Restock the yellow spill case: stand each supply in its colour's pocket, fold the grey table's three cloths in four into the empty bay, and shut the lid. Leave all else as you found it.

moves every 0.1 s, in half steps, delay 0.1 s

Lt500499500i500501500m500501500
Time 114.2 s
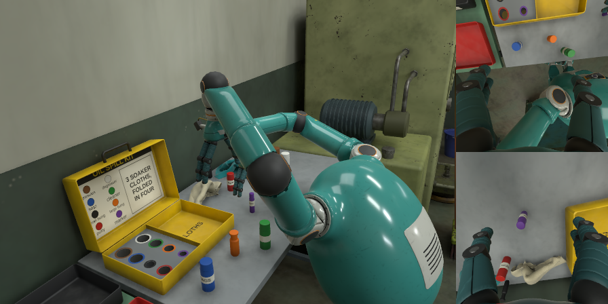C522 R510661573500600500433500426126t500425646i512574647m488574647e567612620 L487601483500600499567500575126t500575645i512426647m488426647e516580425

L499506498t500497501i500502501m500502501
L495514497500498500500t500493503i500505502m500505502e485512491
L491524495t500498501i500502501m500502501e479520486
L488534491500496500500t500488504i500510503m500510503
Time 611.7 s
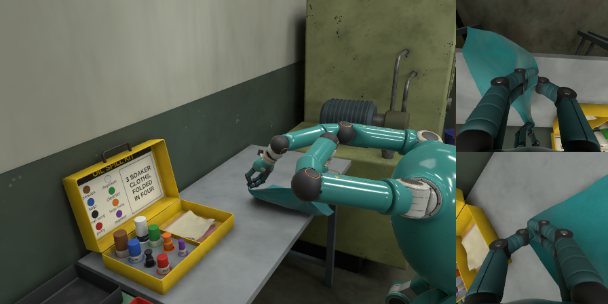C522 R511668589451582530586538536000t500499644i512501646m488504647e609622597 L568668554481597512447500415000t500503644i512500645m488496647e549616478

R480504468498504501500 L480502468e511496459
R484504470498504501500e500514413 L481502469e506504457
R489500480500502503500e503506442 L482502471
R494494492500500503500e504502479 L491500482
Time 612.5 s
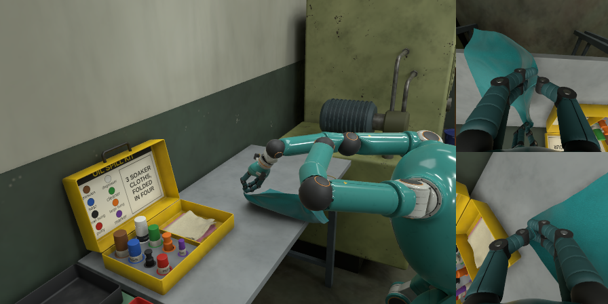C522 R507668583451582530586539532000t500499644i512501646m488504647e608626580 L563668546481597512447500415000t500503644i512500645m488496647e551616467

hold
hold
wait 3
R502498506498500501500 L502498503
R506498511 L505498506498502501500
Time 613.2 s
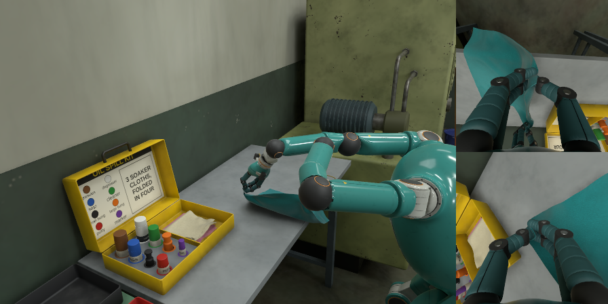C522 R507668583451582530586540532000t500499644i512501646m488504647e608624583 L563668546481597512447500415000t500503644i512500645m488496647e551616468

R512496518497500502500 L509496511496502501500
R519494524494502502500 L512496516494504502500
R521492529494502502500 L515494519494504502500
R521494529494500502500 L516494520494504502500
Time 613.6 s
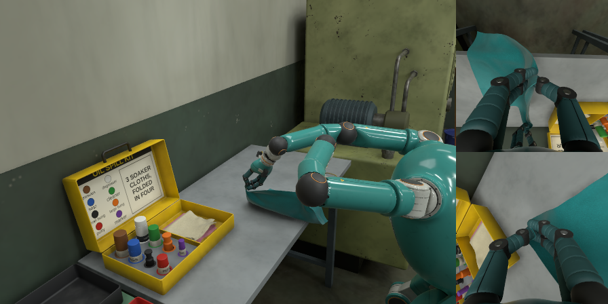C522 R510667588450582528585542530000t500499644i512501646m488504647e610618598 L565667549480598509445496417000t500503644i512500645m488496647e550615474

R521494529492500503500 L516496520494504502500
R524496530492502503500e521468555 L516498523494504502500
R524500530494502502500e520474548 L516500523494504502500
R524500530496500501500 L516502520494504502500
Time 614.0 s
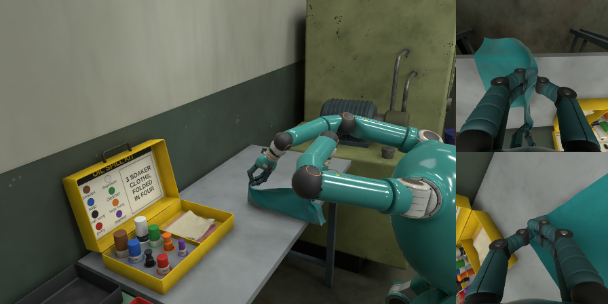C522 R515666594448581525584546527000t500499644i512501646m488504647e614612611 L569667554478597505443492419000t500502644i512500645m488496647e549614484

R524506530494498499500 L518504519493504501500
R524504530494496499500 L517504522494504502500
R525510529 L519510524494504502500
R525510529497496500500 L520510525496504501500
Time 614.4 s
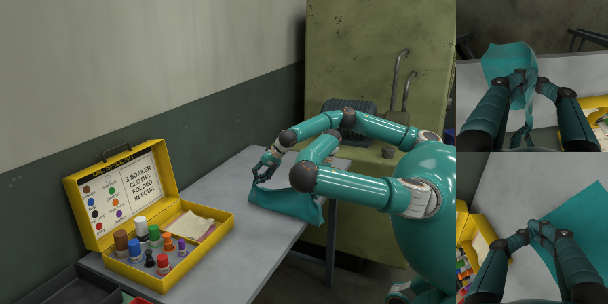C522 R521668601447582521584547528000t500499644i512501646m488504647e618611621 L573668559477597501440487421000t500502644i512500645m488496647e548615493

R525512529496496501500 L520510522496504501500
R524512530496498501500 L519512521494504502500e506496543
R523512525496498501500 L519514521494504502500e505496539
R521512524497496500500 L518512519496502501500
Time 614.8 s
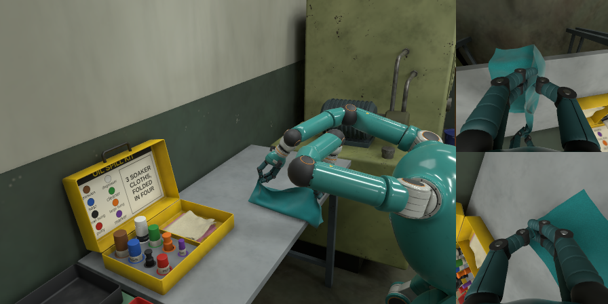C522 R526670607446582518583548528000t500499644i512501646m488504647e623610630 L577671563476597498438483423000t500502644i512500645m488496647e549614502

R520516525499496498500 L516516518496502501500
R519518524499496498500e519496524 L516518520497502500500
R517520522499494498500e515500522 L515518519
R518518519500494497500 L514518517499502498500
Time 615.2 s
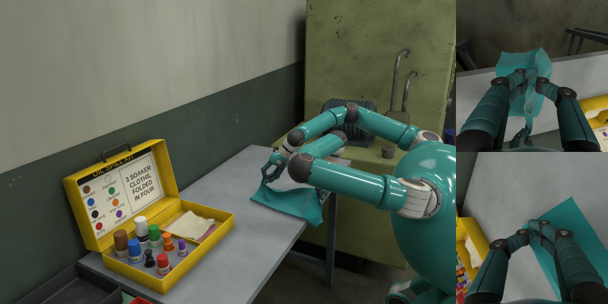C522 R530674612446583515582548530000t500499644i512501646m488504647e627610636 L580674567476597496438481424000t500502644i512501645m488496647e550616509

R518520519500496497500 L512522516497502500500
R516522518500496497500 L513522513
R514520517500496497500 L513520513
R512520516500496497500 L511522514499500498500
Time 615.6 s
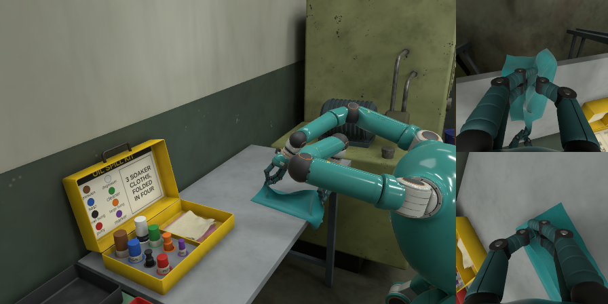C522 R534678616448584514582546533000t500499644i512501646m488504647e630612640 L583679571476597495437481425000t500502644i512501645m488496647e551618515

R512518516500496497500 L510522513
R511518514 L509522511
R510518513499498498500 L509522511500502500500
R510520513499498498500 L509522511
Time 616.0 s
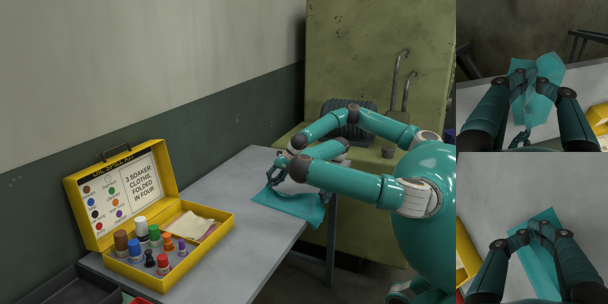C522 R536682619449585512582545535000t500499644i512501646m488504647e632614643 L585684573476597495437480425000t500502644i512501645m488496647e552621519

R510518513 L510522510
R511518511500498497500 L510522510
R511518511500496497500 L509522511
R510518513 L507522509
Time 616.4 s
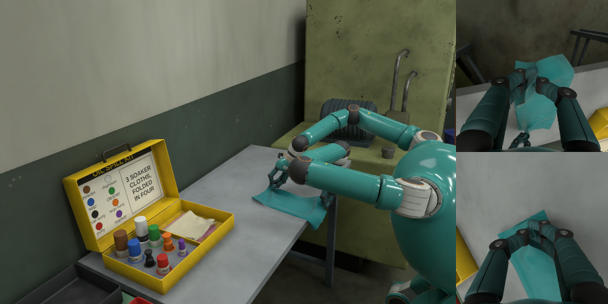C522 R539686621450586512583543536000t500499644i512501646m488504647e633616646 L587689576476597495437480425000t500502644i512501645m488496647e553624522

R507512509 L505516506
R504506505 L504510505
L502504503500500500500
R500502500
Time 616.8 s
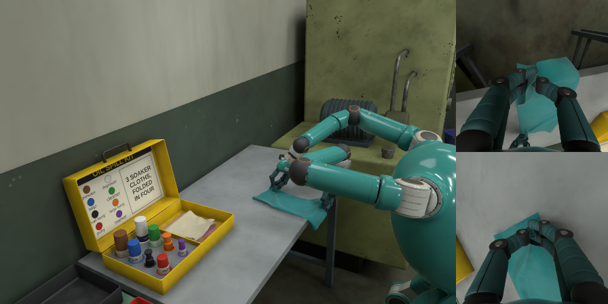C522 R540688623450586511582543536000t500499644i512501646m488504647e634617647 L588691577476597495437480425000t500502644i512501645m488496647e553626524

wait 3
Rt500528480i500477485m500474484 Lt500473481i500521486
Rt500518488i500486491m500484490 Lt500483489i500512492m500516490
Rt500496498i500505498m500502497 Lt500503498i500493499m500498497
Rt500481502i500517500m500515500 Lt500518502i500482501m500485499
Rt500477502i500520500m500517500 Lt500521503i500478502m500484500
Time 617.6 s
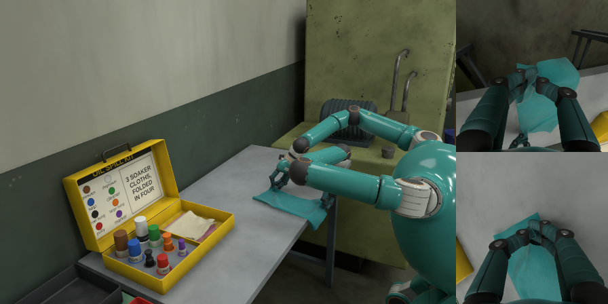C522 R540688623450586511582543536000t500498642i512504646m488506646e634617647 L588691577476597495437480425000t500504642i512498644m488493646e553626524

Rt500478503i500518501m500516501 Lt500520503i500480502m500485501
Rt500492500i500508500m500507500 Lt500507501i500491501m500494501
Rt500499500i500501500m500502500 Lt500501500i500498500
Rt500503500m500499500 Lt500498500i500502500
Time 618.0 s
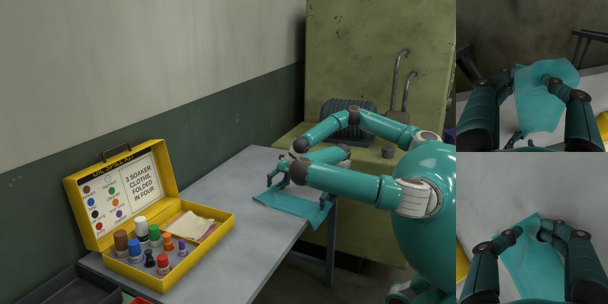C522 R540688623450586511582543537028t500477645i512522646m488522646e634617647 L588691577476597494437480425028t500523646i512478646m488478647e553626524

Rt500502500 Lm500501500
hold
hold
hold
hold
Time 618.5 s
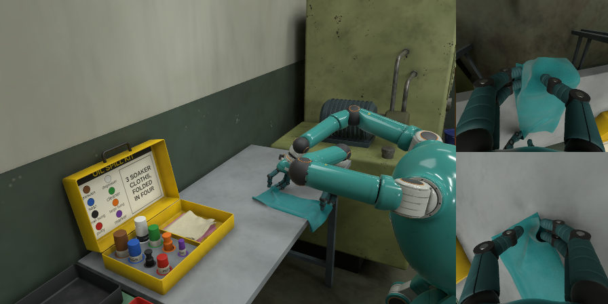C522 R540688623450586511582543537027t500478645i512521646m488521646e634617647 L588691577476597494437480425026t500522646i512479646m488479647e553626524

hold
hold
hold
hold
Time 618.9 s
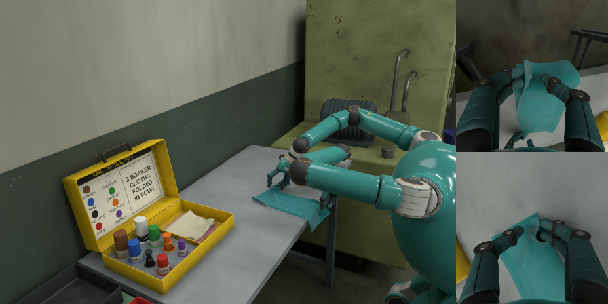C522 R540688623450586511582543537027t500478645i512521646m488521646e634617647 L588691577476597494437480425026t500522646i512479646m488479647e553626524

hold
hold
R501498502 L500498500
R502494503i500501500 L501494502i500499500m500499500
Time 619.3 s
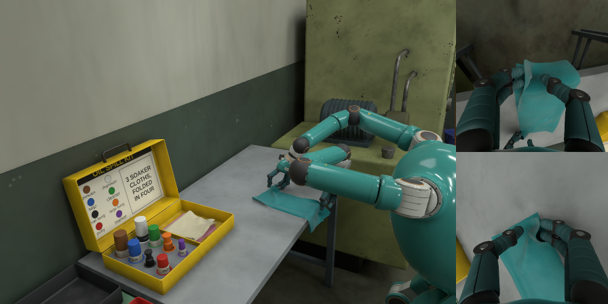C522 R540688623450586511582543537027t500478645i512521646m488521646e634617647 L588691577476597494437480425026t500522646i512479646m488479647e553626524

R504486505 L504486505
R505482506t500499500m500501500 L506480508t500501500
R506476508500502500500 L505474509i500499500
R507470509498504501500t500498500i500502500m500502500e514480504 L501468512501502502500t500502500i500498500m500498500
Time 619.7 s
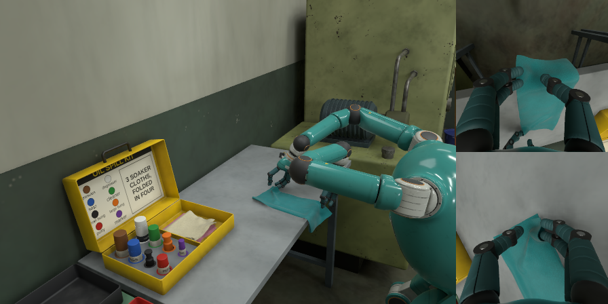C522 R541685624450586512582543536028t500477645i512522646m488522646e636615648 L589688578476597495437480425027t500523646i512478647m488478647e554624525

R509464511496506501500e517476505 L498462514504506502500
R511462511494510502500t500497500i500503500m500503500 L494458515504508502500t500503500i500498500m500497500
R512464509497512505500t500498500m500502500 L486460514504512505500t500502500i500498500m500498500e501474492
R512468506496512508500t500497500i500503500m500503500 L479466512503518508500t500503500i500497500m500498500e500470487
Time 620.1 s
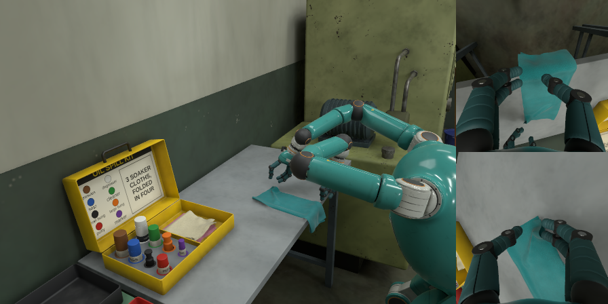C522 R543676626448585513584547529033t500474645i512525646m488524647e640610649 L587678582474597499432481429033t500526646i512476647m488475647e555619525

R510480503496510508500i500502500 L476476509503522510500m500498500e497482487
R507482499495510509500t500497500i500502500m500503500 L475480507503524510500t500503500i500497500m500497500e496490485
R507490499495510509500 L472486507501524512500e496490485
R508486501495512509500t500498500i500503500m500503500 L471484508503526513500t500502500i500497500m500497500
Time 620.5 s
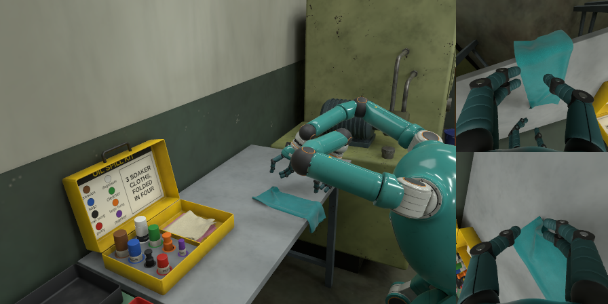C522 R545673627444582513582553521038t500472646i512527646m488527647e644608651 L582674583468595505424478439038t500528646i512473647m488473647e554615521

R511486501495512509500i500502500m500502500 L471482508503526513500i500498500
R510486500495510509500t500497500i500503500m500503500 L469484506503524513500t500503500i500497500m500497500
R510486500496510511500t500498500m500502500 L468482508503524513500i500498500
R509488498496512511500t500497500i500503500m500503500 L468482508503526513500t500503500i500497500m500497500
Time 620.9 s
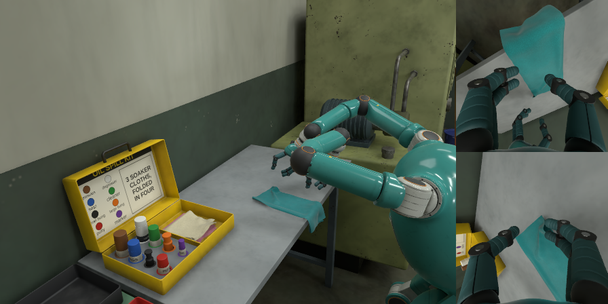C522 R547669627439577516579560511044t500469646i512530646m488530647e647607653 L575670585460590515415470457044t500531646i512470647m488470647e553613517

R510490497495512509500m500502500 L471484508504526512500i500498500
R512490496495510509500t500497500i500503500m500503500 L469486506504524512500t500503500i500497500m500497500
R512492496496510511500m500502500 L469488506503524513500i500498500
R512494496496512511500t500497500i500503500m500503500 L471490508501524514500t500503500i500497500m500497500
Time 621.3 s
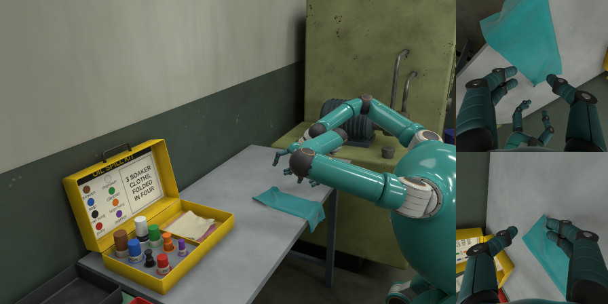C522 R549667626435574518575566504049t500467646i512532646m488532647e650607654 L568667587456586524412463471049t500534646i512468647m488467647e551613511

R513496494497510512500 L471494508502524519500
R514496492498508514500t500497500i500504500m500503500 L471498508502522522500t500503500i500497500m500497500
R515498490498508514500i500503500 L471500508500522523500
R517500489498508514500t500496500i500504500m500504500 L471500508501522524500t500503500i500496500m500497500
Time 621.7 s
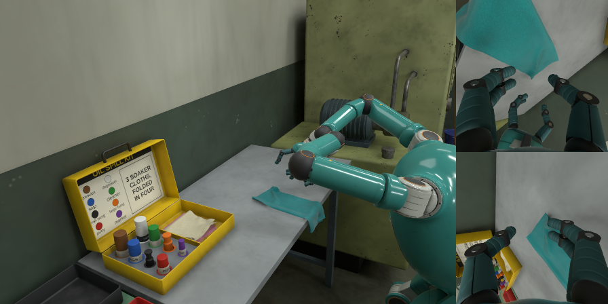C522 R552666625429567521568573497055t500464645i512535646m488535647e652608656 L562665589449579534414451486055t500536646i512465647m488465647e550613507

R517502489498510514500t500497500m500503500 L471502505503522523500i500497500
R516502488498510514500t500496500i500503500m500504500 L471504505502520522500t500504500i500496500m500496500
R516504485498508514500 L472504507500520523500t500503500
R516504485497508515500t500497500i500503500m500503500 L471504508501522524500t500503500i500497500m500496500
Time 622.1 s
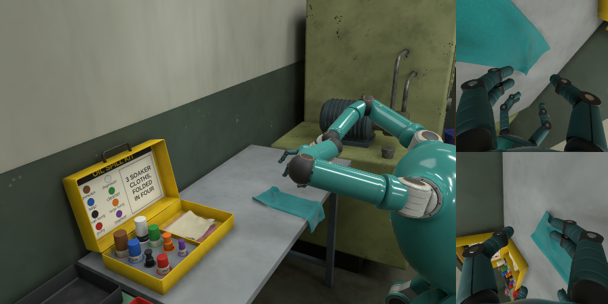C522 R555666622424559525559580491062t500460645i512539646m488539647e652610657 L555666591442569543423437499061t500540646i512461647m488461647e549615502

R516504488498508514500 L472502507502522522500t500502500
R513502487498508514500t500498500i500502500m500502500 L474502505502518519500t500502500i500498500
R510502490499506511500 L481502505501514514500
R508500494i500501500 L488502504500510510500
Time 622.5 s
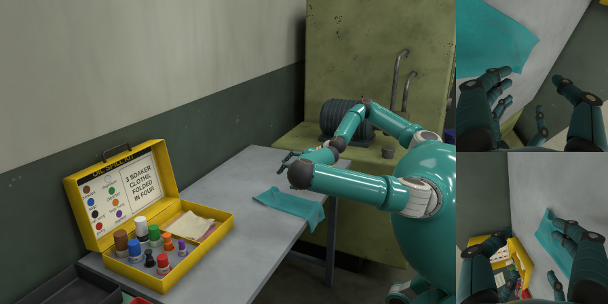C522 R558666619419551529550586486067t500457645i512541646m488541647e651613658 L549666592439560553434425509066t500542646i512459647m488459647e548617498

R503500498500502503500
hold
R500502500
hold
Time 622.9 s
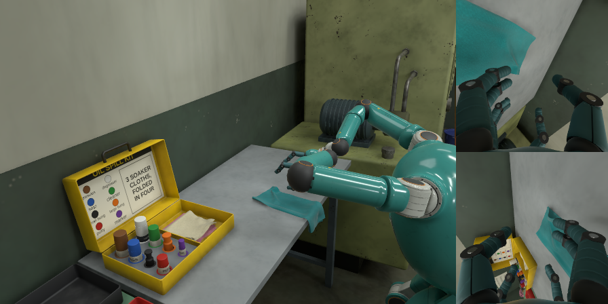C522 R559666619418550530548587486068t500457645i512541646m488541647e650614658 L548666593439558555437423511067t500543646i512459647m488459647e548617497

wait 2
B497501500
B487505500
L500498497501500502500 B474510500
B461515501
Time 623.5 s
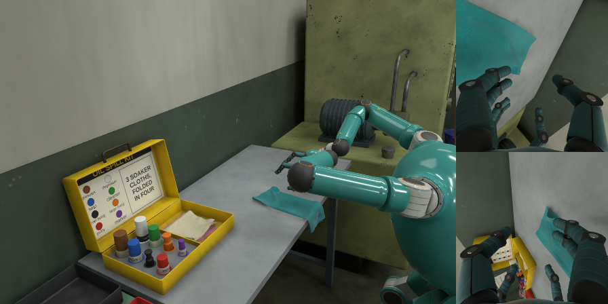C522 R561667617419550530548587485068t500457645i512541646m488541647e654614653 L550667591439558554437424511067t500543646i512459647m488459647e551617492

B452518501
B447520501
B445520500
B448519500
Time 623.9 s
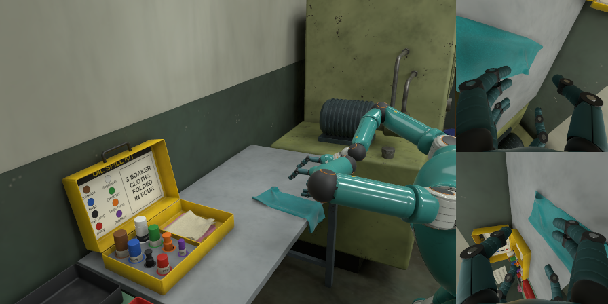C522 R577666595418550530548587486068t500457645i512541646m488541647e668614634 L566666569439557555437423510067t500543646i512459647m488459647e566617473

B455517501
B465514501
B477509500
B490504500
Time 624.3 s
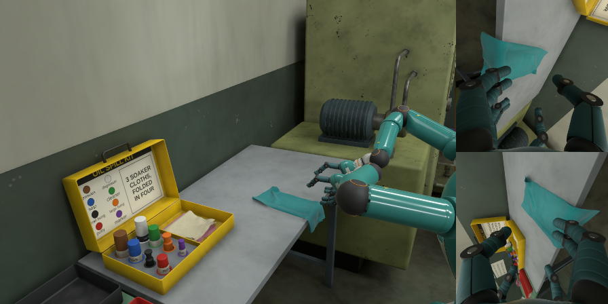C522 R587666581418549530548587486068t500457645i512541646m488541647e679614620 L576666555439557555437423510067t500543646i512459647m488459647e577617459

hold
L497504505
hold
hold
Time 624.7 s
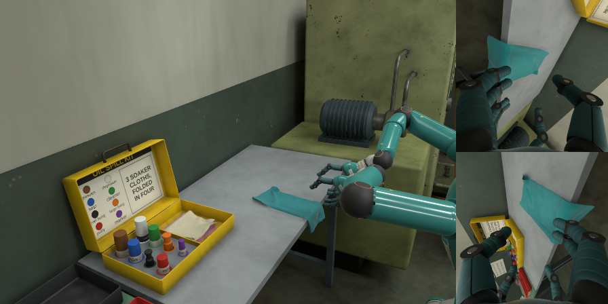C522 R587666581418550530548587486068t500457645i512541646m488541647e679614620 L577666555439557554437423510067t500543646i512459647m488459647e577617458

hold
hold
hold
R502506499501500504500i500501500m500501500 L502506499501502504500t500501500i500499500m500499500
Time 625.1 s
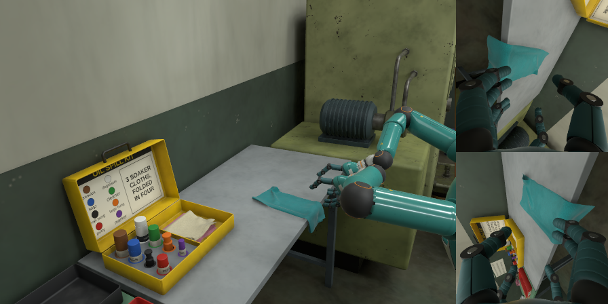C522 R588666580418550530548587486068t500457645i512541646m488541647e679614620 L577666554439557555437423510067t500543646i512459647m488459647e577617458

R505514496503500508500t500498500i500502500m500502500 L503514498503502510500t500502500i500498500m500498500
R508526494504500512500 L506526498506504518500
R509534493505498519500t500497500i500503500m500503500 L507534499509506524500t500503500i500497500m500497500
R512540493505498522500 L509542498511508527500
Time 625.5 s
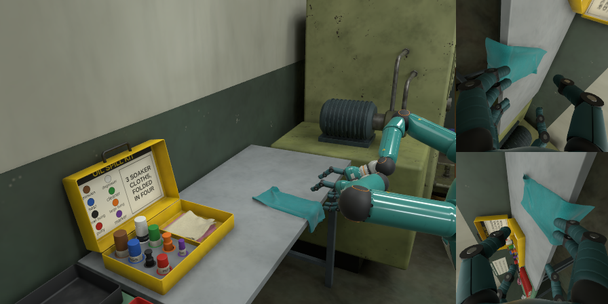C522 R589671579414541530539591489071t500455645i512543646m488543647e677620620 L578671554434547559448415509071t500545646i512457647m488457647e576623460

R514542492506498523500t500497500i500503500m500503500 L512542499511510530500t500503500i500497500m500497500
R513542490506498523500 L510542497512508531500
R513542490506498523500t500497500i500503500m500503500 L509544498512508531500t500503500i500497500m500497500
R511542491506500523500 L509544498511508530500
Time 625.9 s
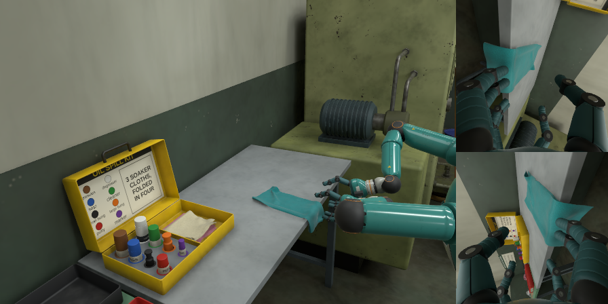C522 R592681577407522531521598494078t500452645i512547646m488547647e674634621 L580681554430523567471404503078t500548646i512453647m488453647e575635463

R511542494506500523500t500497500i500504500m500504500 L509544498510508528500t500503500i500496500m500496500
R508546494507500522500e486558488 L507546499510506525500e506552521
R506552495506500521500t500497500i500503500m500503500 L506550501509504524500t500504500i500496500m500496500e510552525
R506554495506500521500t500497500i500503500m500503500 L504554502507502522500e513556526
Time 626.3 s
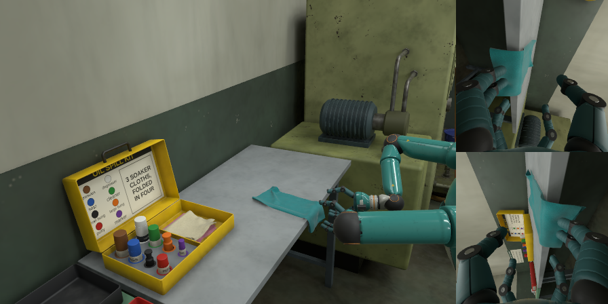C522 R594691575405505531504600498084t500449646i512550646m488550647e671647618 L582691553430505571490401497085t500552646i512449647m488449647e577647468

R505552496508500519500t500497500i500503500m500503500 L504554502507500522500t500504500i500497500m500497500e514558524
R503550495506500518500t500497500i500503500m500503500 L503550500507500522500e517554522
R505548496505500516500i500503500 L503548500506502521500i500498500m500498500e516548518
R503536498504500512500i500502500m500502500 L503536500504502515500i500498500
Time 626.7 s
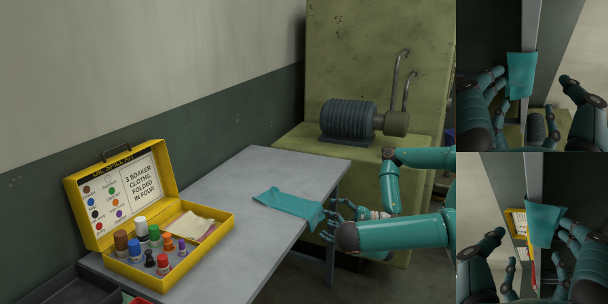C522 R595701574405492531492600503090t500446646i512553647m488553647e670660613 L583701554430491571505400492090t500554646i512447647m488447647e580659472

R502522499503500508500t500499500 L503524500502500509500
R502508499501500504500
R502504499
L500500500
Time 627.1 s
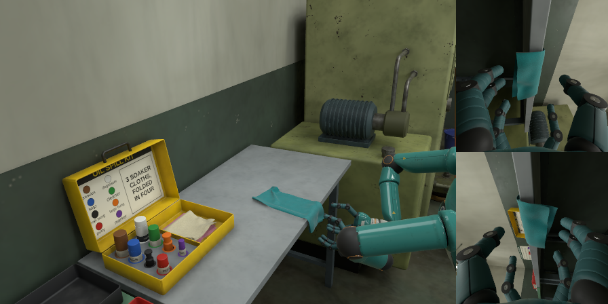C522 R595704574406488531488599504092t500445646i512554647m488554647e670664612 L583704554431488571509401492091t500555646i512446647m488447647e581662474

hold
R498500501
R495500504 L495500504
R491500507 L489500506
R483500511 L480500511
R477500516 L473500514
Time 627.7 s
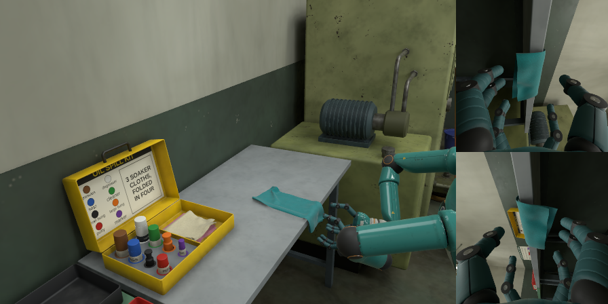C522 R594704575406488531488599504092t500445646i512554647m488554647e669664612 L581704555431488571509401492091t500555646i512446647m488447647e581662473

R472500520 L471500515
R472502520 L470500516
R472502520 L468500518
R473500521t500501500i500499500 L470500516t500498500i500502500m500501500e498488507
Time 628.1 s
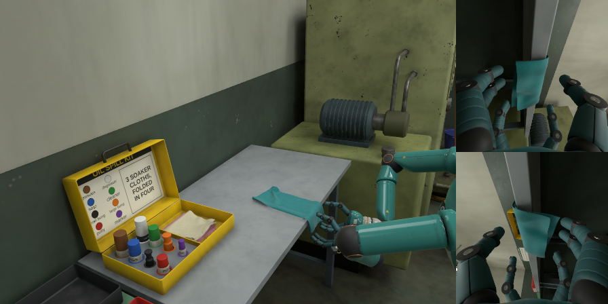C522 R588704579406488531488599504092t500445646i512554647m488554647e669662612 L575704558431488571509401491091t500555646i512446647m488447647e581660473

R480498516t500505500i500496500m500497500 L477496513t500495500i500503500m500502500
R487494510t500504500e494488499 L486494508t500496500
R492490503t500504500i500496500m500495500 L492490503t500497500i500504500m500504500
R497488500t500503500i500496500 L498488501t500498500i500505500
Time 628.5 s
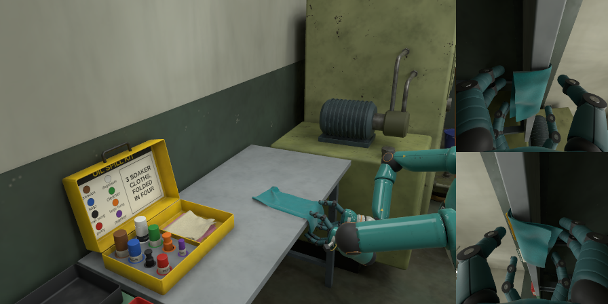C522 R584703582406488531488599504085t500449646i512551646m488552647e668660612 L570703561431488571509401492085t500551646i512449647m488448647e580658474

R500488500t500515499i500487500m500488500 L501488502m500504500
R500488500t500504500i500495500m500495500 L500488500t500494500i500505500m500504500
R502490499i500495500m500495500 L502488499t500498500i500505500m500504500
R502488499t500501500i500496500m500495500 L503490498t500494500i500505500m500508500
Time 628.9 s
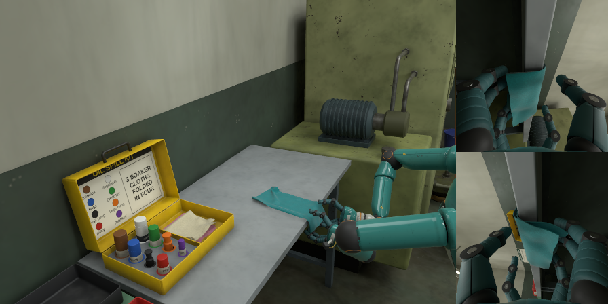C522 R584701582406488531489599504069t500457645i512542647m488543647e669659613 L570700561431488571508401492076t500547646i512454647m488453647e580656473

R505490496500502500500t500502500i500494500m500494500 L505490496500502500500t500493500i500505500m500504500
R509492493500504500500t500514498i500486498m500486498 L506490495500504500500t500491500i500505500m500504500
R511494489500504500500t500505500i500497500m500496500 L508492491500506500500t500496500i500505500m500505500
R511494489500504500500t500505500i500498500m500497500 L511494491500506500500t500495500i500505500
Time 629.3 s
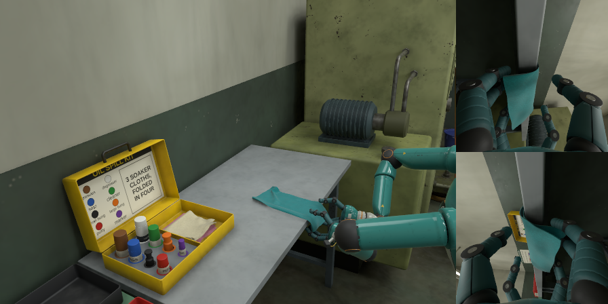C522 R585698581406488533489599504053t500463645i512533646m488534646e668659613 L572698560432488573508401492063t500539646i512460647m488458647e579654472

R513494490500506500500t500504500i500497500m500497500 L509496493500504500500t500496500i500505500m500505500
R511494491500506500500t500510499i500491499m500492499 L507494492500504500500t500495500i500505500m500505500
R509494493500504500500t500502500i500498500m500498500 L505492493501506502500t500495500i500505500m500505500
R509492493500504500500t500511498i500492499m500492499 L505492493501506502500t500494500i500505500m500506500
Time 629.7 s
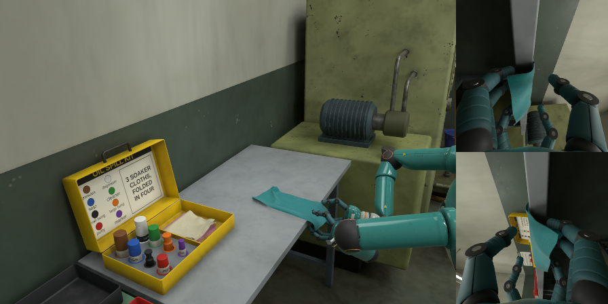C522 R588697579407488536489599504042t500470645i512529646m488529646e668659612 L573697558435488575508401491052t500535646i512466647m488464647e578653470

R508492494500506500500t500500501i500500501m500499501 L503494495500506500500i500505500m500506500
R507492492500506500500t500506500i500496500m500496500 L503492495t500495500i500505500m500506500
R507492492500504500500t500499501i500500501m500499501 L503492495500504500500t500498500i500502500m500502500
R508492494501504502500t500507499i500495499m500495499 L503494498500506500500t500491498i500506499m500507499
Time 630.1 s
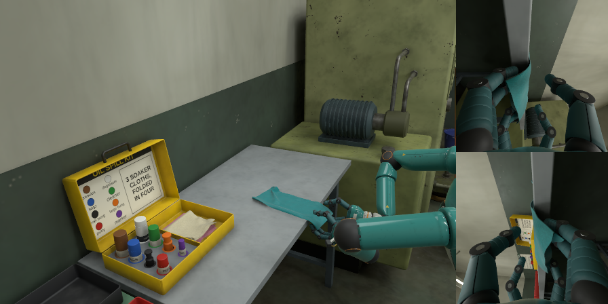C522 R589695578409488540489599505035t500475645i512526646m488526646e667660612 L575695557438488577508401491040t500529646i512471647m488471647e577651468

R508494494501506502500t500501501i500498501m500498501 L503494498500506500500t500496500i500504500m500505500
R508496494500506500500t500506499i500495499m500495499 L502494496500504500500t500494499i500505499m500506499
R508494494500504500500t500500501i500499501m500498501 L502494496500504500500t500485495i500513497m500513496
R506494495500504500500t500505499i500496499m500496499e492498493 L505496496500506500500t500499500i500502500m500501500
